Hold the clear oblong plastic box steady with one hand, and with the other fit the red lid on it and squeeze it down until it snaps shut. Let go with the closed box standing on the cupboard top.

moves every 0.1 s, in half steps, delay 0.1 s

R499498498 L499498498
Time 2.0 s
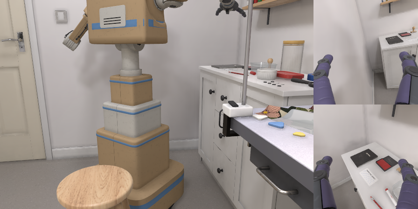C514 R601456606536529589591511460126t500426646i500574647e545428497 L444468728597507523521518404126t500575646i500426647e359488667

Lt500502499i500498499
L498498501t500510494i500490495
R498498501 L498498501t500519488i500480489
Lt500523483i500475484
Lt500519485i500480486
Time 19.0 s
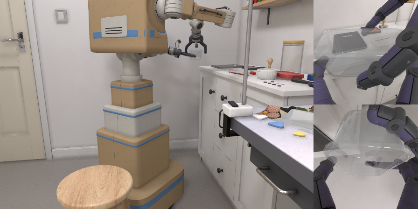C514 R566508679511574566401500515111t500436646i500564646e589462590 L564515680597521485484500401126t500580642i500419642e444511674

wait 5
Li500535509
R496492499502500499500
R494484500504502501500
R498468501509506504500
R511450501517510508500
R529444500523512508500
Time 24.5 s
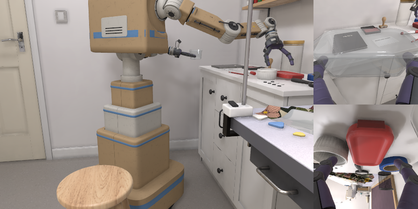C514 R654520561507581442599500512112t500436646i500564646e588480567 L564515680597521485484500401126t500579643i500418642e444511674

R503524503t500502500i500495501
R503532503504500499500t500506501i500490501
R501538502t500499499i500504499
R498538501
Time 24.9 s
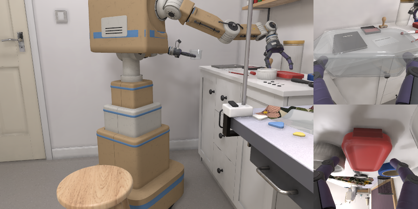C514 R655526561507582443599500512098t500441647i500555648e588480569 L564515680597521485484500401126t500579643i500418642e444511674

R496528499499500498500
R496516499
R496506499
hold
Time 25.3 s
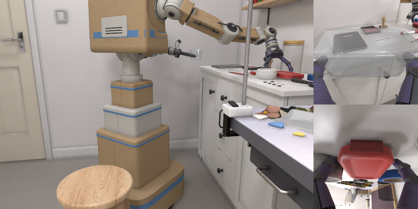C514 R655532562507582443599500512105t500439646i500561647e587481571 L564515680597521485484500401126t500579643i500418642e444511674

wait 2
Rt500514500i500488500
hold
Ri500488500
Rt500500501i500493501
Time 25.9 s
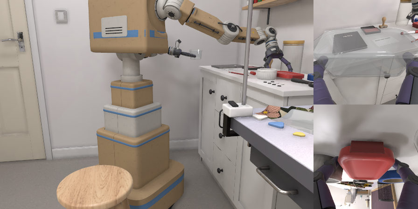C514 R655532562507582443599500512094t500446646i500556646e587481571 L564515680597521485484500401126t500579643i500418642e444511674

Rt500509501i500477501
Rt500519500i500464498
Rt500525499i500463496
Rt500528498i500462495
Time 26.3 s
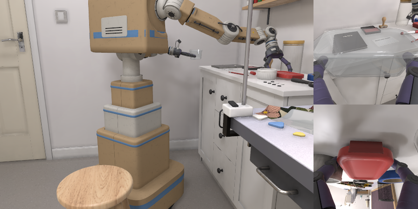C514 R655532562507582443599500512091t500445646i500553647e587481571 L564515680597521485484500401126t500579643i500418642e444511674

Rt500528498
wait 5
R495490497502502499500
R497480497503504497500
R498460494508506491500
R502438491511508487500
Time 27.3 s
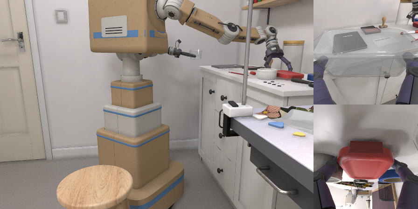C514 R656531561507582444599499511091t500446646i500553647e587481571 L564515680597521485484500401126t500579643i500418642e444511674

R504428484512504484500
R503428482507496481500
R495440483500484479500
R485450485493474477500
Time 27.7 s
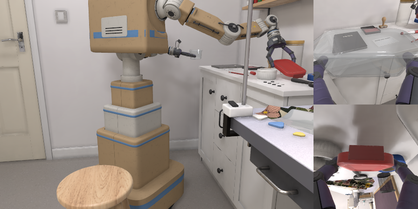C514 R657520560514585450599489508091t500445646i500553647e586482563 L564515680597521485484500401126t500579643i500418642e444511674

R472464498489466476500
R458474514485460475500
R440484536481452476500
R425490557477450478500
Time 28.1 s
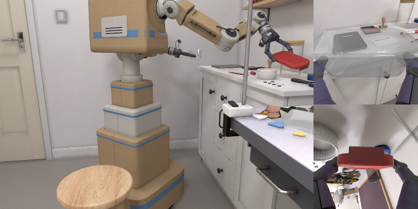C514 R654511558538579451592473528091t500445646i500553647e580490548 L564515680597521485484500401126t500579643i500418642e444511674

R417498580475448478500
R416506597476448480500
R419512611478446481500
R434514617483446484500
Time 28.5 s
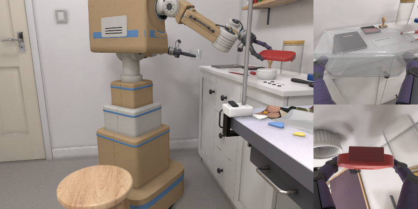C514 R640509572567562459570467563091t500445646i500553647e575489536 L564515680597521485484500401126t500579643i500418642e444511674

R452514624492446486500
R471514629499444488500
R483510636502442491500
R495502635505440494500
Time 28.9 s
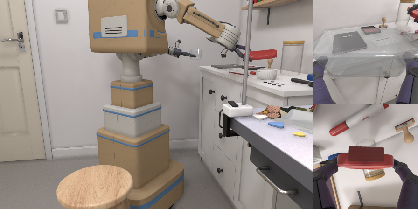C514 R629512600587548486532468589091t500445646i500553647e580486541 L564515680597521485484500401126t500579643i500418642e444511674

R501492635506438498500
R502480630504436499500
R497468628502434499500
R492458625501434498500
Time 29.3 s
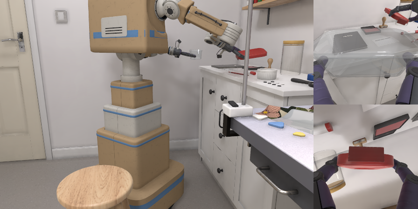C514 R629512625587545519498466594091t500445646i500553647e584482548 L564515680597521485485500401126t500579643i500418642e444511674

R480452618499434498500
R470444604495434497500
R450440595491434496500e517476539
R432438582487436498500
